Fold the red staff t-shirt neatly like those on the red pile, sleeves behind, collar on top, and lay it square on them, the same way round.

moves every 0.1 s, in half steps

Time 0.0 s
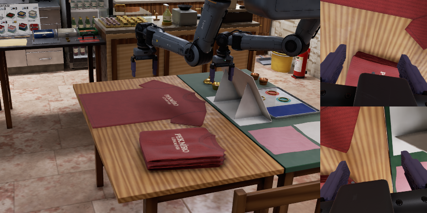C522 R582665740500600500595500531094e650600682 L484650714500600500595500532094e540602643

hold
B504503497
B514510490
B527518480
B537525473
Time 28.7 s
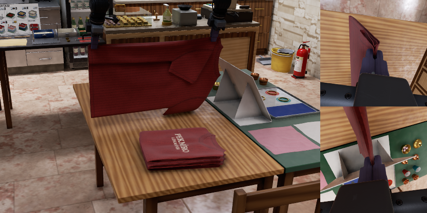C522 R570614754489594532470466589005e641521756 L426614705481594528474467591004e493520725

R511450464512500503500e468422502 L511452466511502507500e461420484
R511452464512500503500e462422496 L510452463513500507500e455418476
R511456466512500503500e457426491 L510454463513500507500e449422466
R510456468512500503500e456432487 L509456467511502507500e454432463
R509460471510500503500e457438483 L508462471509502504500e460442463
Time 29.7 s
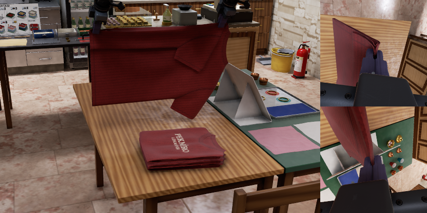C522 R575593738484586549473449581005e620485748 L431593690472585545481449584004e473485708

R504488493502500501500e482472483 L502490492e490476477
R502492494502500501500e485478486 L501492496501500502500e490480481
Re490486491 Le493490486
hold
hold
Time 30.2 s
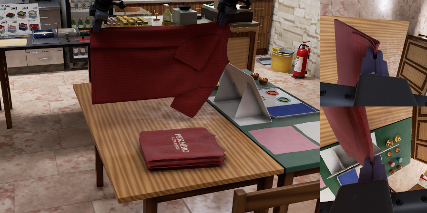C522 R576591737484585550473447581005e617480745 L432591688471584546481448583004e472480704

L498498499
hold
hold
L500500500502500501500
hold
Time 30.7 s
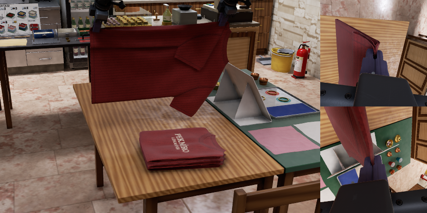C522 R576591737484585550473447581005e617481745 L432591688471584546481448583004e471480704

hold
hold
hold
hold
hold
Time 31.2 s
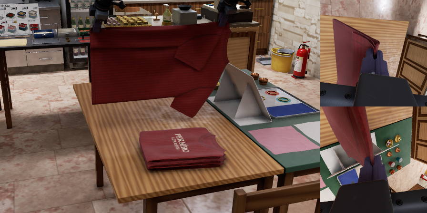C522 R576591737484585550473447581005e617481745 L432591688471584546481448583004e471480704

hold
hold
hold
hold
hold
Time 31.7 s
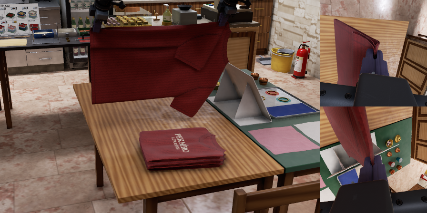C522 R576591737484585550473447581005e617481745 L432591688471584546481448583004e471480704

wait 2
R501500502 L499502504
R498504506 L498504506500500500500
R497508512 L496508509
R496512515 L494512515
R494516521 L494516523501500498500
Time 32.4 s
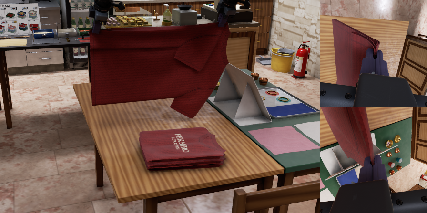C522 R575593739484585550473447581005e618482746 L431593690471584546481448583004e472481705

R493520527 L491520527
R490524532 L490526532502500499500
R489530536 L489530536502500499500
R488530538 L488530538501500498500
R488530540 L488530540501500498500
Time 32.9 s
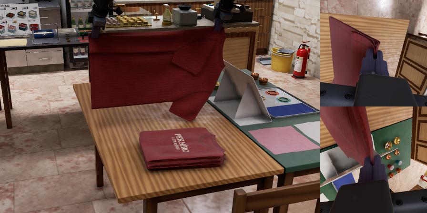C522 R572600748484585550473447581005e621488749 L428600700474584547480448583004e473486708

R488532540 L488530540501498498500
R488532540 L488530540502498499500e499514504
R488530540e523542516 L488532538502500499500
R488532538 L488532538501500498500
R490532539 L488532538501500496500
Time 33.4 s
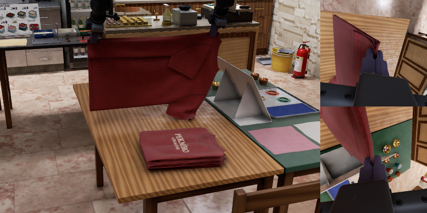C522 R568609759484585550473447581005e625498752 L425610711475584548478447582004e473491710

R488530540e513534507 L488530540
R488530538e522544510 L488530538501500498500
R488530538e517542506 L488530540501500498500
R486530540501500502500e513538505 L486530540502500499500e504536509
R488532538e515542504 L488532538502500499500e514546518
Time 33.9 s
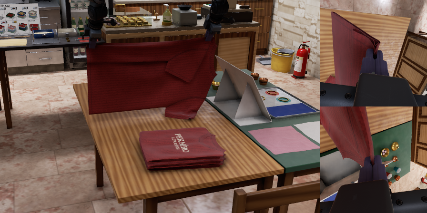C522 R564618770484585550473447581005e628508754 L421618722478585548477447582004e474499712

R489530541e510536503 L488530538501500498500e517546521
R488530540e508536500 L488530540501498498500e516546519
R486530538e507542498 L488530538502500499500e515548514
R488532538 L488532538502500499500e515548512
R488532538 L488532538501500498500e514550508
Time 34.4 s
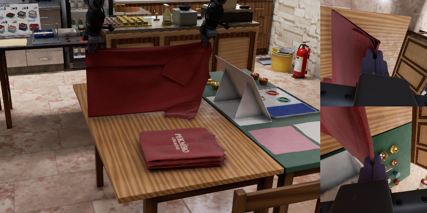C522 R561628781484585550473447580005e630519754 L417628733480585549476447581004e478512716

R488530540e496534493 L488530540501500498500e513548505
R486530540e502542492 L486530540502500499500e510548501
R489530536 L488530538503500497500e507548496
R489528534 L489528536e509546496
R490524532 L490524530e509542496
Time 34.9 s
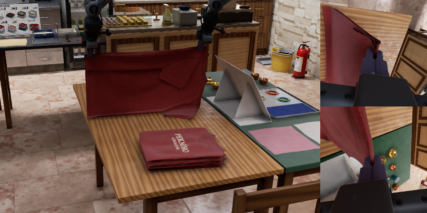C522 R558635791483585550473447580005e627528751 L414635743483585550474447581004e481526716

R491522527e492528490 L491522527502498499500e508536494
R490516522e501532490 L492518523e506532493
R495514517 L494514517e507526496
R498510514 L496510515e502520494
R497506510 L497506510500500500500e499514496
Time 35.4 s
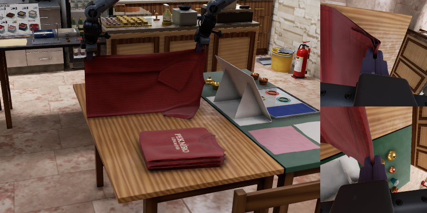C522 R556641798483585550473447580005e625535748 L412641750483585551473447580004e482534715

R498504506 L497504503e502512499
Le504508501
hold
R499500502
hold
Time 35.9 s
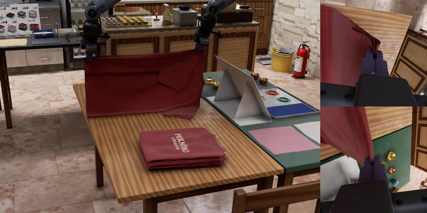C522 R555642799483585551473447580005e624535748 L412642750483585550473447580004e483536714

hold
hold
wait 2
L499498502502500499500
hold
L500500500
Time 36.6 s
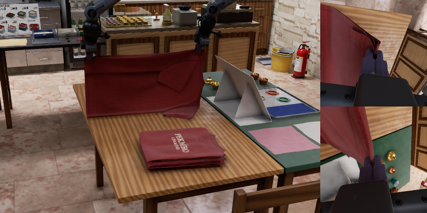C522 R555642799483585551473447580005e624535748 L412641751484585551473447580004e483536714

hold
L500500500
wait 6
R500498500
hold
Re503502503 L500498500e503502505
Re507504506 Le506504510
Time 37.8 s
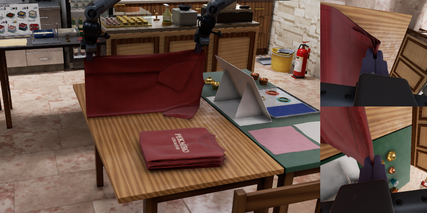C522 R555642799483585551473447580005e625536748 L412642750484585551473447580004e483536714

R500498500e508506508 Le506506510
Re508506508 Le505506512
Re510508511 Le505508512
Re512510511 Le507510514
Re510510511 L499498502500500500500e507510514
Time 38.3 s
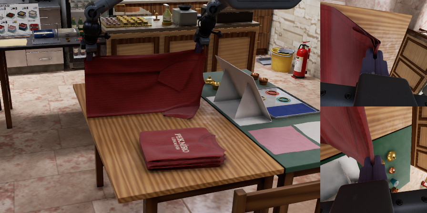C522 R555642799483585551473447580005e627538751 L412642750483584551473446580004e484539718

Re510512509 Le507512512
Re510514509 L498498499e506512510
Re510514509 Le506514510
Re509514506 L500500500e506514510
Re509514506 Le506514508
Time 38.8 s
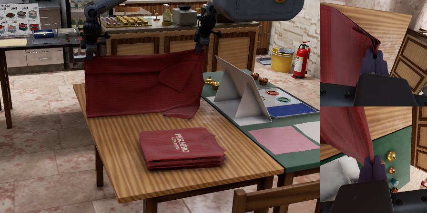C522 R555641799483585551473447580005e630542753 L412641750483585551473447580004e486542721

Re507512506 L498500499e504512507
R500502500e505510503 Le503510505
Re503508503 Le503508503
Re501506502 L499500502e501506502
L500504500
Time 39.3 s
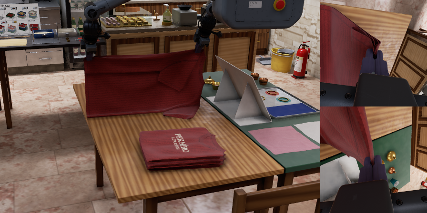C522 R555642799483585551473447580005e631545754 L412642750484585551473447580004e487545722

hold
hold
hold
L500500500
hold
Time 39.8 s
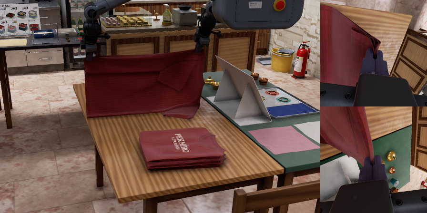C522 R555642799483585551473447580005e631545754 L412642750484585551473447580004e487545722

hold
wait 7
R500502500 L499502502
R501506498 L499506504
R501512496500502500500 L497512505500502500500
R501518496500504500500 L496518509
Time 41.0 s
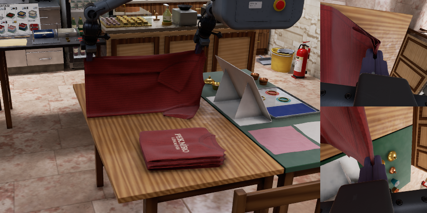C522 R556643798484585551474447581005e631546754 L412643751484585551474447580004e487546722

R501522496500504500500 L496522514499504502500
R502526494500504500500 L495526517
R502530492500504500500 L493528519502504501500
R502530492500504500500 L494528517502506501500
R502530492500506500500 L495528517
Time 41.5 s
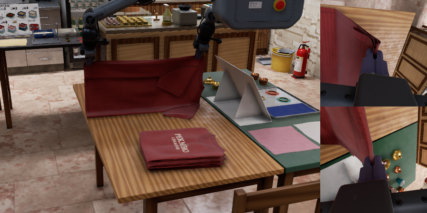C522 R556651796486585551477447582005e629551753 L410650756486585551478447582004e484552719

R503528495 L495528517500504500500
R501522496500504500500 L496522514
R501514496 L496514507500502500500
R502510494 L500510500
R503512490 L502512492
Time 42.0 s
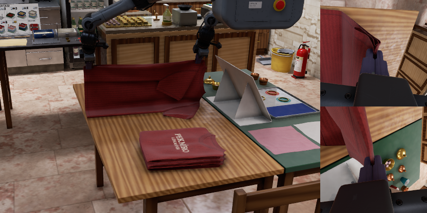C522 R556656795487585551480447582005e628555751 L410656759487585551479447582004e481557715

R505520483 L505520483
R507526475 L505526474
R508528471 L507528473
R508530471e497512495 L507528473
R507530473 L505528472
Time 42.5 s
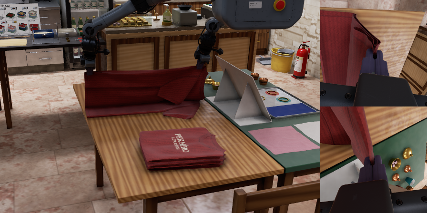C522 R558662789487585551480447582005e628559750 L411662753487585551479447582004e482561714

R505528472 L505530472
R507528473 L507530473
R507528473 L507528473
R507528475 L507528473
R507530473 L505530472
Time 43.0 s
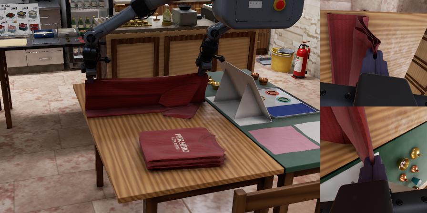C522 R560670782487585551480447582005e628564749 L413670745487585551480447582004e482567712

R507530473 L505528472
R507528473 L505528472
R507528473 L505528472e508526492
R507530473 L508530471e507528489
R508530471 L507530473e503520488
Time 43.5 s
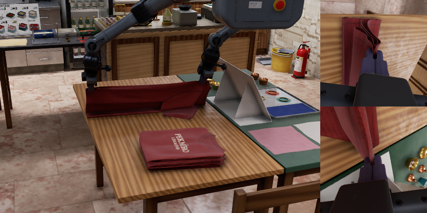C522 R562680773487585551480447582005e628570746 L415680737487585551479447582004e483573709

R505528472 L505528474
R505528474 L505526474
R507526475 L507526475e509528488
R506522479e507522489 L506522479e513526491
R505518483e509522490 L506520483
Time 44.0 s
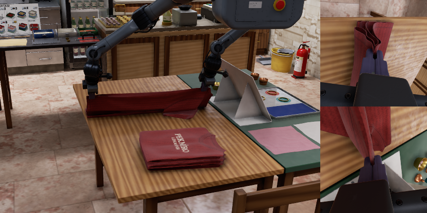C522 R563687766487585551480447582005e629575744 L417687730487585551479447582004e484579706

R504514486e506516493 L502514486
R503512490 L501512488
R502508492 L500508492
R502504494 L501504496
R501502498
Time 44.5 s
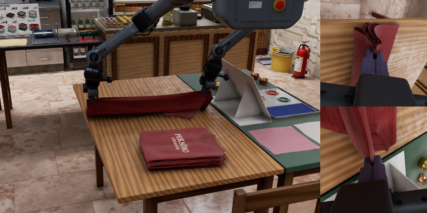C522 R564690763487585551480447582005e629578742 L417690727487585551479447582004e484582704

hold
hold
hold
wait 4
R501502496502500501500 L501500496
R502502492 L502502492502500501500
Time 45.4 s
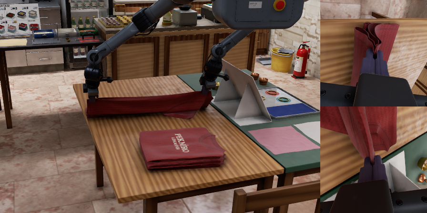C522 R564690763487585552480447582005e629578742 L417690727487585551479447582004e485582704

R504506486502500501500 L502506486504500501500
R505508483504500501500 L503510480505500503500
R507510473506500502500 L507512473505502503500
R508512469508500500500 L508514471506502502500
R508518471506500502500 L506518470506500502500e508524484
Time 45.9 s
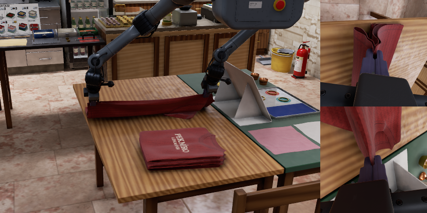C522 R566693757487582555480443580005e630581740 L419693721486582555481443580004e485585702

R505522474506500502500 L505522472506500502500
R508524477506500502500e505528483 L508524477506500502500
R505526474506500502500 L504524476506500502500e504522478
R506526477 L504526476506500502500e507526475
R504526476504500501500 L506526477506500502500e504522476
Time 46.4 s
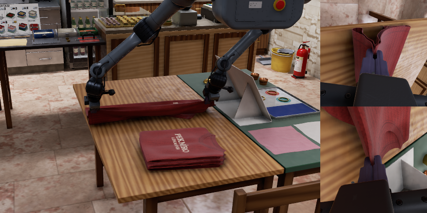C522 R567700750485579559481439577005e629587736 L421700714485579559482439577004e487592696

R506524477506500502500e501524480 L506524477506500502500
R506522479506500502500e507526479 L504522476504500501500
R506520483 L505520481504500501500e506518479
R504516486502500501500 L502514486e508518486
R503510490502500501500 L502510492502500501500e504510491
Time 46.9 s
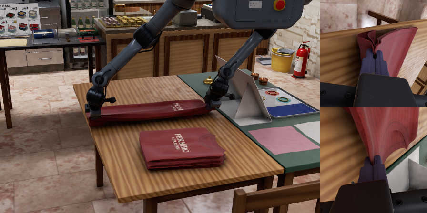C522 R569705745485577562481436575005e629593731 L422705708485577562482436575004e487596690

R502506494 L502506494502498501500e500504492
Le499502496
hold
hold
hold
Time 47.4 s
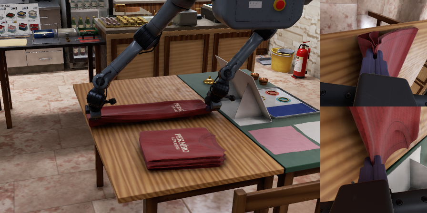C522 R569706744485577562482436574005e629593730 L422706708484576562482436574004e487597689

hold
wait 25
R501502496502500501500 L501504498
R502506492 L501506496502500501500
R504512486502500501500e503514488 L501512488504500501500
R505516483504500501500e506520483 L502518484504500501500
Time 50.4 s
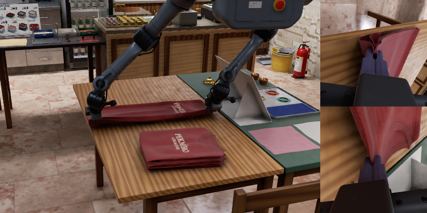C522 R569708742484575564482434573005e629595729 L422708706484575564482434573004e487598687

R505520481504500501500 L505520483504500501500e503516474
R505520481504500501500 L504518485504500501500e505516472
R504516485504500501500 L503516488504500501500e503514474
R504514485504500501500e502514484 L501514488504500501500e500512475
R501508490e507512487 L503510490e503510482
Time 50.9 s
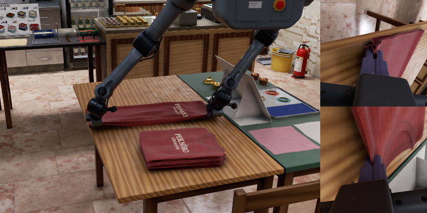C522 R570712738484573566482432571005e628599723 L423713703484574566483432571004e487602679

R504506493e506508491 L502506494e504506491
hold
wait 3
R500500500
R500500500500500500519 L500500500502500501520
hold
